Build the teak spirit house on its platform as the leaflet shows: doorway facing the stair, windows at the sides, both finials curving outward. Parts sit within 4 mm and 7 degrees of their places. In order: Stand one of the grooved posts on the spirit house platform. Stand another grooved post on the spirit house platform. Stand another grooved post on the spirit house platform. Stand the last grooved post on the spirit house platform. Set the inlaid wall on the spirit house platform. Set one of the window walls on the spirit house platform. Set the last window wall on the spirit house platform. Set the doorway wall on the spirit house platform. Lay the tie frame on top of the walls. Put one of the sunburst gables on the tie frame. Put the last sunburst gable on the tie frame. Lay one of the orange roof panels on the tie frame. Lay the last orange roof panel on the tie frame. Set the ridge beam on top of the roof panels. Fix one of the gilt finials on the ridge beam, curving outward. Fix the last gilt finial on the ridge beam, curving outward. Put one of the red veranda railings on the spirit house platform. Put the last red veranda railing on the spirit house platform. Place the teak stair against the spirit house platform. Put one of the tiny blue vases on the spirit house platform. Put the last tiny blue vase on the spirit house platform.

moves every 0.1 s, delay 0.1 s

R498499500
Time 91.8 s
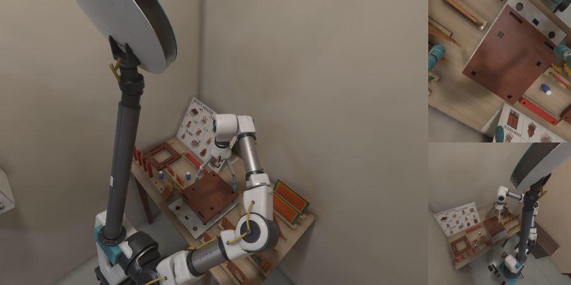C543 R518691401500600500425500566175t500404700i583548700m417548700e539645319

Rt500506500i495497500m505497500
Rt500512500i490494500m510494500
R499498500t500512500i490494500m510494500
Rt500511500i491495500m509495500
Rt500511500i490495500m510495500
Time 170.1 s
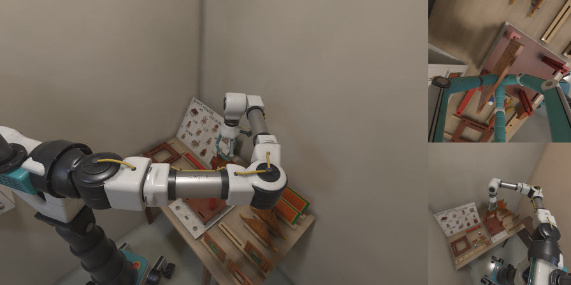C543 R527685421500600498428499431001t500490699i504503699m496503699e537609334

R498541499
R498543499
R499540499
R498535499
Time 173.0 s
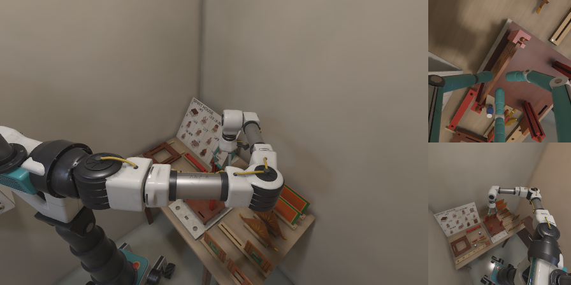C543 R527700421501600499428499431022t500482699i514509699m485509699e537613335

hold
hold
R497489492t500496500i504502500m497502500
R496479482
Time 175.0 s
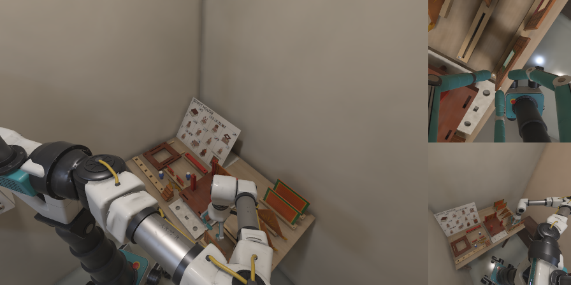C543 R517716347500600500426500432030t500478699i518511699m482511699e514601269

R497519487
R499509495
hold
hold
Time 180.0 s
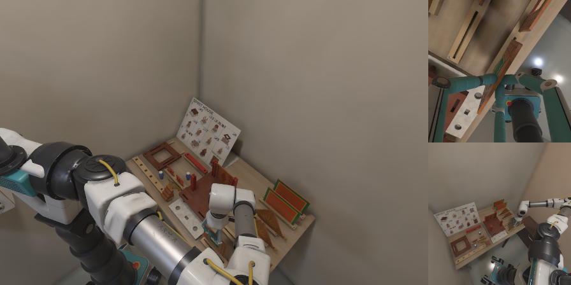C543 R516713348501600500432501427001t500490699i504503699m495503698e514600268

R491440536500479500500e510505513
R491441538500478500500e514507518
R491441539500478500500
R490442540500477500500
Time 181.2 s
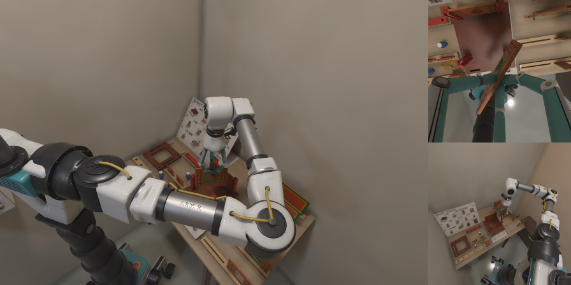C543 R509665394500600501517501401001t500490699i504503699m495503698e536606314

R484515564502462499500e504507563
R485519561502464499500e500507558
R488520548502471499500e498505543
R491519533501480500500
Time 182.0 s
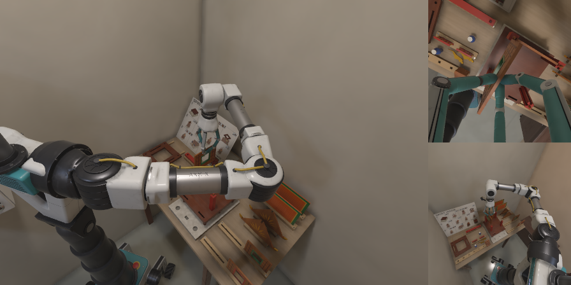C543 R504674422499600501567502426001t500490699i504503699m495503698e536610339

hold
hold
hold
R498498497
hold
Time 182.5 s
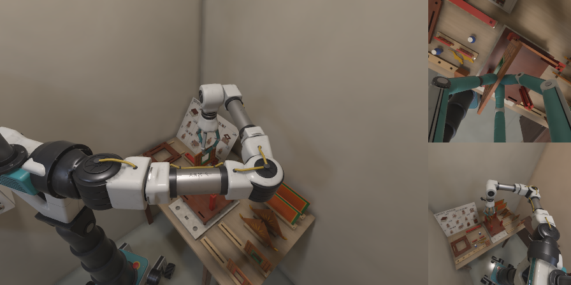C543 R504674422499600502567502426001t500490699i504503699m495503698e536610339

hold
hold
hold
R499504499
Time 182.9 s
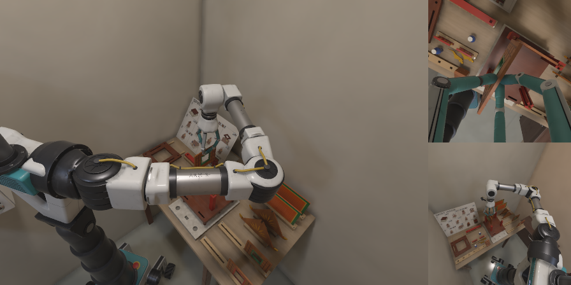C543 R503674422499600502567502426001t500490699i504503699m495503698e537610339

R499509498500501499500
R499509498
hold
hold
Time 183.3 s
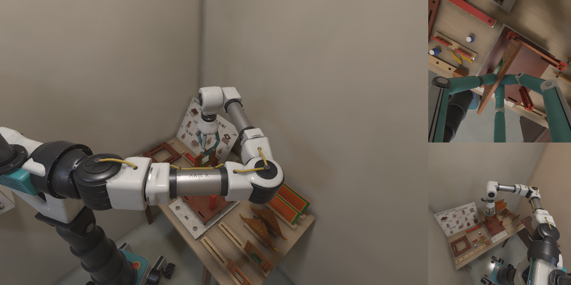C543 R504677422500600502567501426001t500490699i504503699m495503698e537610338

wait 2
R498501499
R498503499
R498505499
R498505500
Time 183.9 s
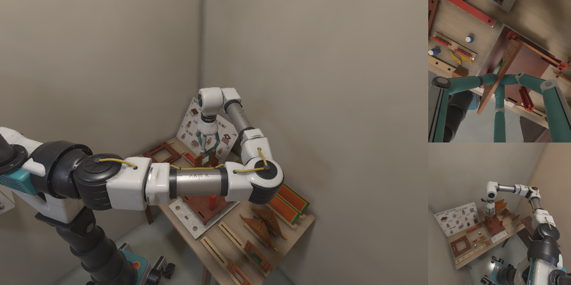C543 R504678421500600502567501426001t500490699i504503699m495503698e537611338

R498503500
R498501500
hold
R498499499
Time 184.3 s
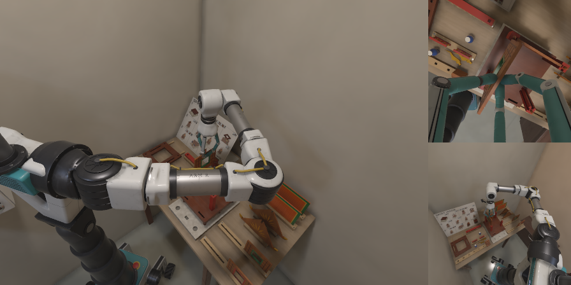C543 R503680422500600502567501426001t500490699i504503699m495503698e536611339

hold
hold
R498508499
R499518499
R499529499
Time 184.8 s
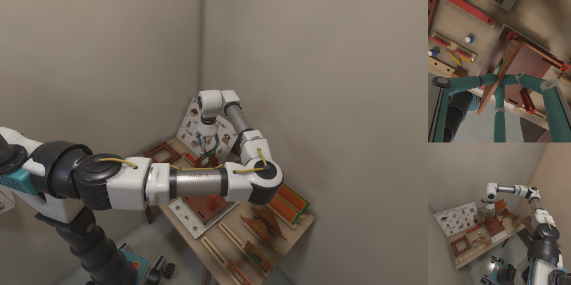C543 R503682422500600502567501426001t500490699i504503699m495503698e536612338

R499536499
R498541499
R498543499
R498540499501500500500
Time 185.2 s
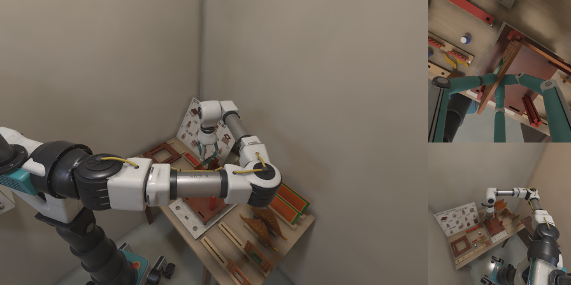C543 R503695422500600501567501426001t500490699i504503699m495503698e536615339

R499535499
R499526499
R498518499
R498509499
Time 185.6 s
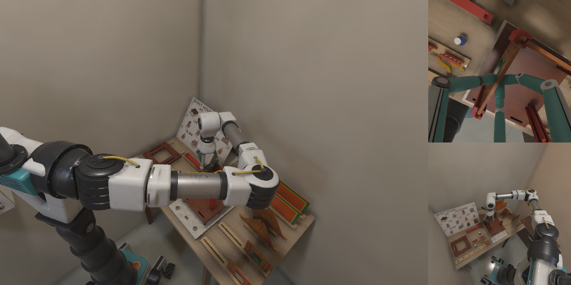C543 R503706422500600502567502426001t500490699i504503699m495503698e536618339

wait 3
Rt500507497i491494495m509494496
Rt500502499i497498499m503498499
Rt500499500i501500500m499500500
Rt500499500i501501500m499501500
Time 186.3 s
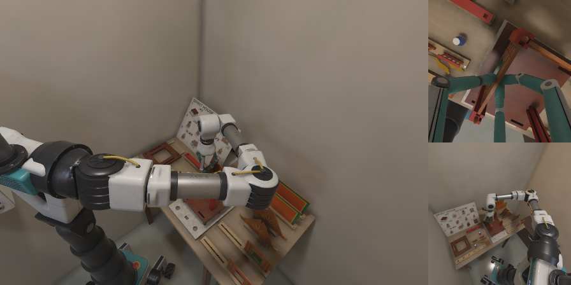C543 R503707421500600502567502426004t500488699i505503699m495504699e536618339

Rt500499500i502501500m498501500
Rt500498500i502501500m498501500
Rt500494500i506503500m493503500
Rt500494500i508504500m493504500
Rt500497500m494503500
Rt500501500i504502500
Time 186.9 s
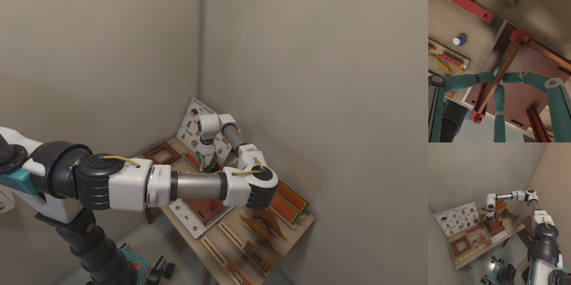C543 R503707421500600502567502426019t500481699i512507699m488507699e536618339

R499498500
R499492499
R499485499m499501500
R499481499
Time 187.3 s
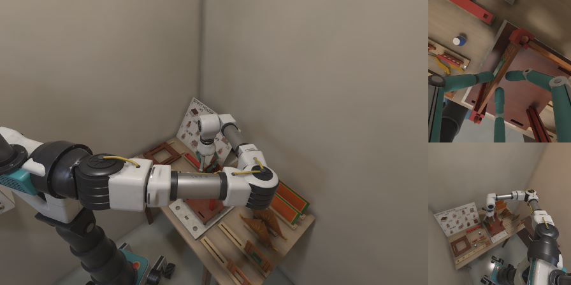C543 R503706422500600502567502426021t500483699i515509699m486508699e536618339

R498481499
R498487499
hold
hold
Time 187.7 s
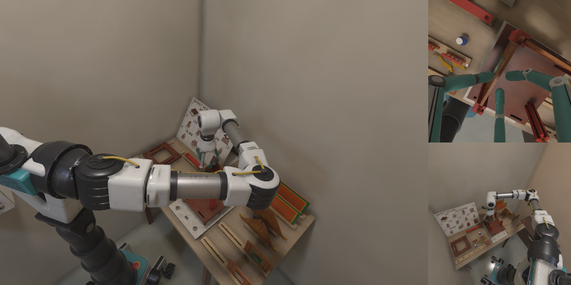C543 R503701422500600502567502426022t500483699i515509699m485509699e536617338

R499498499
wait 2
R504490492500504500500t500495500i504502500m496502500
R510483483500509500500
R521481469500516500500
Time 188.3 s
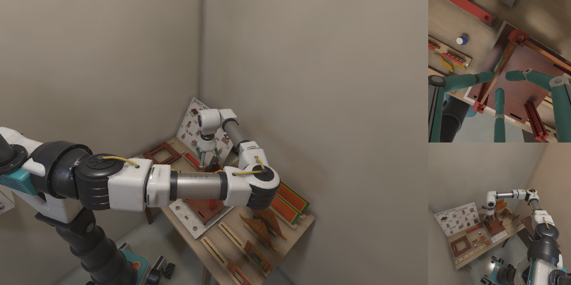C543 R504699420500600502565502424026t500480699i517509699m483510699e536616336

R529484457499522500500
R535489448499526500500
R537493445499529501500
R538498445499529500500
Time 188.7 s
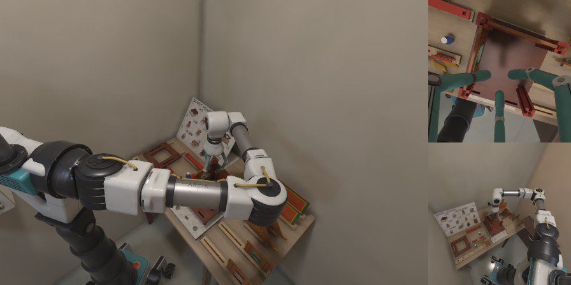C543 R514695406500600502544502410031t500478699i519511699m481511699e536610317

R538501445499529500500
R538504445499529500500
R538506445499529500500e484484444
R538510445499529500500e482486448
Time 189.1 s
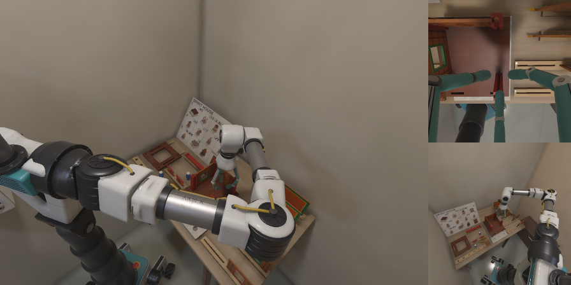C543 R526695388500600501512501401031t500478699i519511699m481511699e531604298

R537513446500528500500
R536516446500528500500
R536518446499528500500
R536521447499528500500
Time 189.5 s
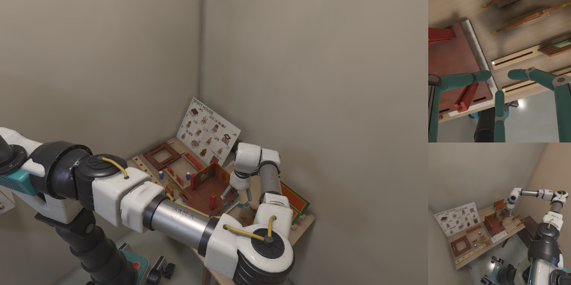C543 R539700369500600501479501402031t500478699i519511699m481511699e524600283

R536523448499527499500e485493474
R535525449500526499500e486496477
R535526450500526499500e489498483
R534527450500526499500e492501488
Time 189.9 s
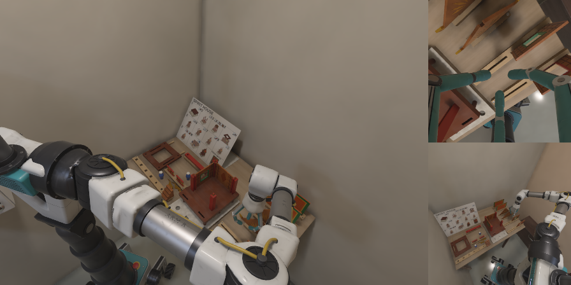C543 R550708352500600500450500413031t500478699i519511699m481511699e519597275

R533527453499525499500
R526526463500520499500
R516524475500513500500
R508516487
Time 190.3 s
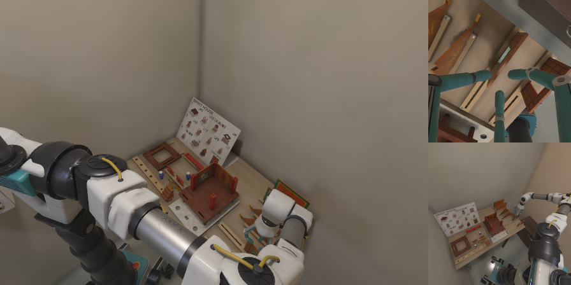C543 R560718336500600500429500430031t500478699i519511699m481511699e518598273

hold
R500501499500501499500
hold
hold
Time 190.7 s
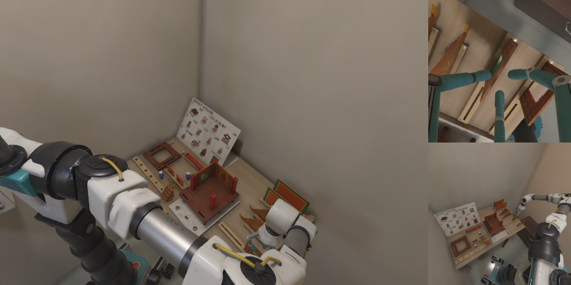C543 R562721334500600500426500433031t500478699i519511699m481511699e518598273

hold
R498507502
R498515502
R498521502
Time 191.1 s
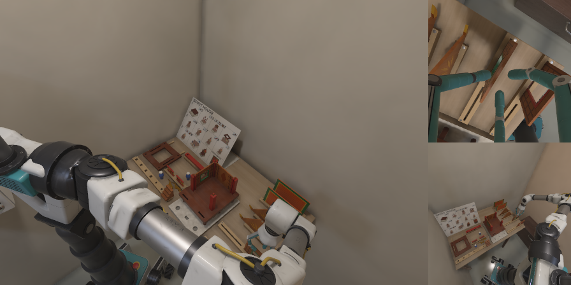C543 R562722334501600500426500433031t500478699i519511699m481511699e519598274

R499520501
R499514500
hold
hold
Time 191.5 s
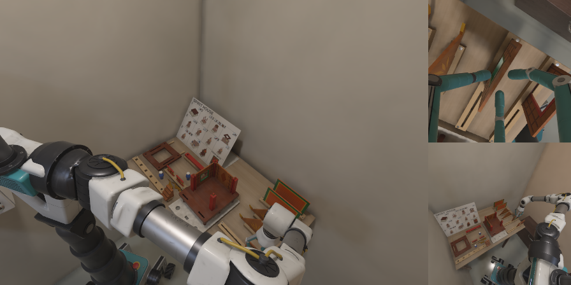C543 R562729335500600500426500433031t500478699i519511699m481511699e521600277

R498499501
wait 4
R498499501
hold
hold
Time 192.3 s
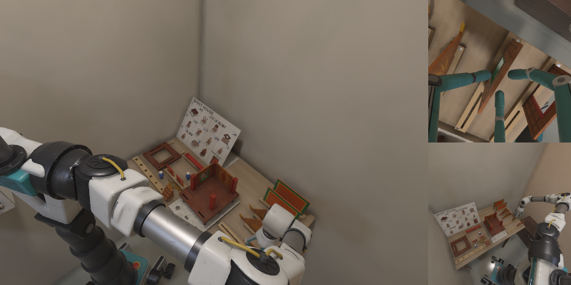C543 R562729335501600500426500433031t500478699i519511699m481511699e521600277

hold
Rt500502500i498499500m501499500
Rt500504500i496498500m503498500
hold
Rt500504500i496498500m503498500
Rt500504500i496498500m503498500
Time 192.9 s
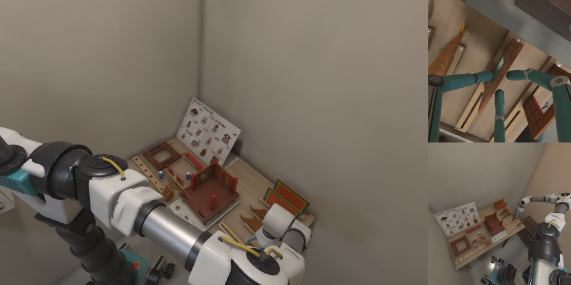C543 R562729335501600500426500433023t500482699i515509699m484509699e521600277

Ri496498500
Rt500504500i496498500m503498500
Rt500504500i496498500m503498500
Ri496498500
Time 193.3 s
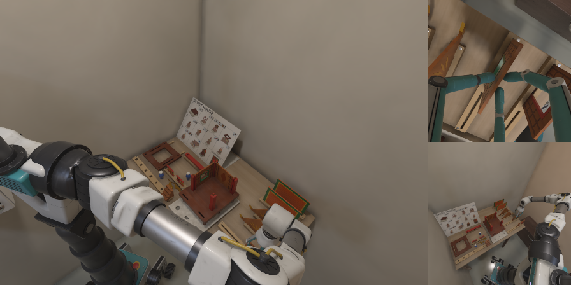C543 R562729335501600500426500433014t500487699i510506699m487507699e521600277

Rt500504500i496498500m503499500
Rt500504501i496497500m503499501
Rt500499501i500499500m503499501
Rt500498500m503498501
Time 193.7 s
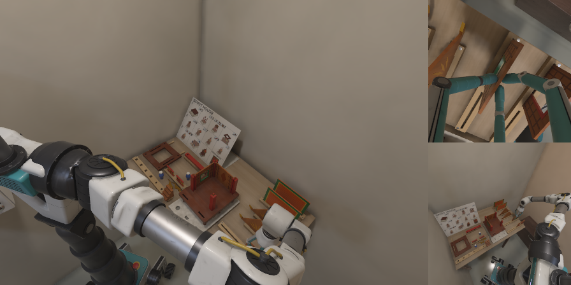C543 R562729335501600500426500433007t500490700i507505700m490506700e521600277

Rm505497499
Rm505497500
Rm505497500
Rt500505498i495497498m504497498
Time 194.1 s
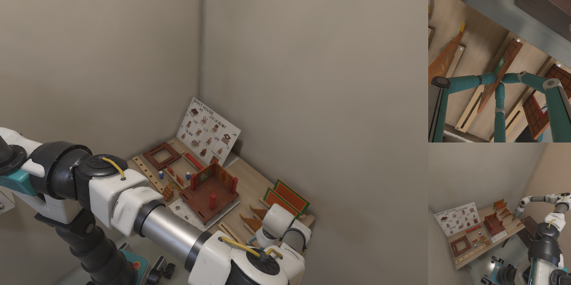C543 R562729335501600500426500433006t500487700i508504700m495504700e521600277

Rt500509497i490494496m508495495
R499497501t500512496i486492494m512492493
R499490501
R498482501e496500494
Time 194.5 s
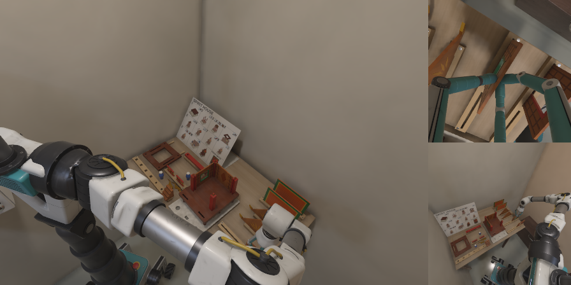C543 R562729335501600500426500433002t500490699i505503699m496503699e521600277

R497475501500499500500e494498491
R496470504500496500500e494498491
R490464514500489500500e495496493
R482459527500480500500
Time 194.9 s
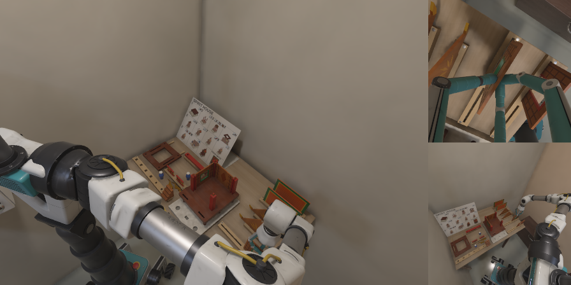C543 R561721336501600500428501431001t500490699i505503699m496503699e518598274

R476456538500473500500
R472456544500467501500
R470457547500465501500
R468459548500463501500
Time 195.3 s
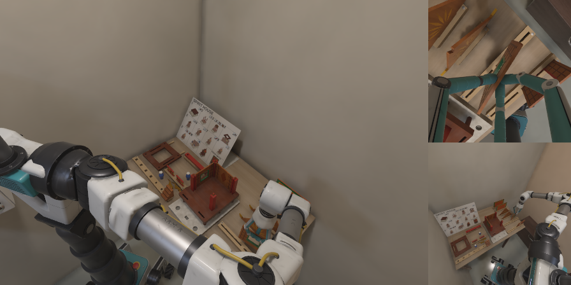C543 R554707348500600500453501412001t500490699i505503699m496503699e519597275

R468460549501463500500e512508518
R468461549501462500500e514511522
R468461550501462500500
R468461550501462501500
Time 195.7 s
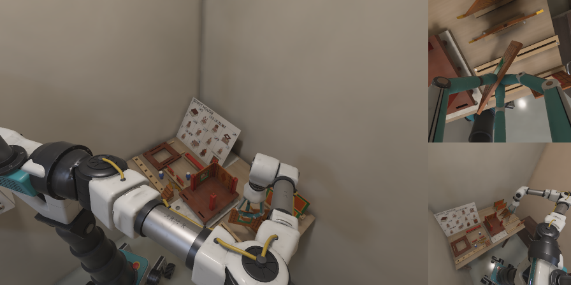C543 R545694365500600501494501400001t500490699i505503699m496503699e523599282

R467461550501463501500
R468461550501463500500
R467462549501463500500
R468465547501463500500
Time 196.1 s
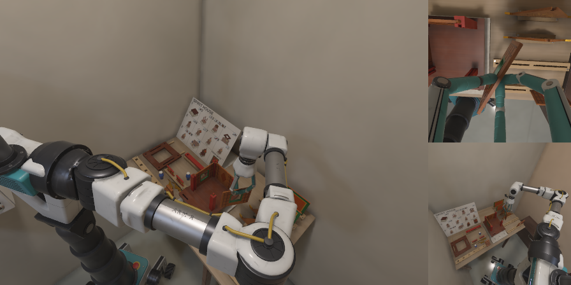C543 R534680384499600502542502409001t500490699i505503699m496503699e530603294

R474475539501470500500
R481486528501478500500
R489495515501488500500
hold
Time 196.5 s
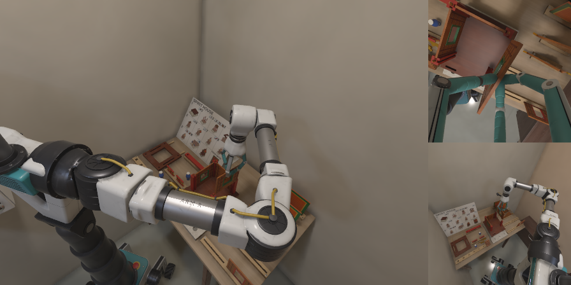C543 R527674395498600502565503424001t500490699i505503699m496503699e534605305

hold
hold
hold
hold
